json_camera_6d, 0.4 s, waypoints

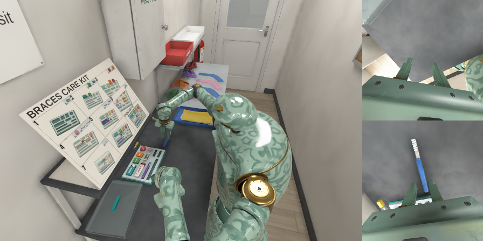R -100 105 1242, 0 80 60, 97 14 -19, 30. L -42 362 788, 1 79 62, 85 -34 41, 50. Base. Camera 887, 0 -80 -60
{"right": {"position": [-0.100, 0.105, 1.242], "rotation": [0.238, -0.584, 0.776, 0.971, 0.141, -0.192], "gripper": 0.030}, "left": {"position": [-0.042, 0.362, 0.788], "rotation": [-0.534, -0.516, 0.670, 0.845, -0.338, 0.414], "gripper": 0.050}, "base": [0.000, 0.000, 0.000]}

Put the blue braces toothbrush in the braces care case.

{"right": {"position": [-0.094, 0.111, 1.261], "rotation": [0.231, -0.586, 0.777, 0.973, 0.135, -0.187], "gripper": 0.030}, "left": {"position": [-0.042, 0.362, 0.788], "rotation": [-0.535, -0.515, 0.670, 0.845, -0.338, 0.414], "gripper": 0.050}, "base": [0.000, 0.000, 0.000]}
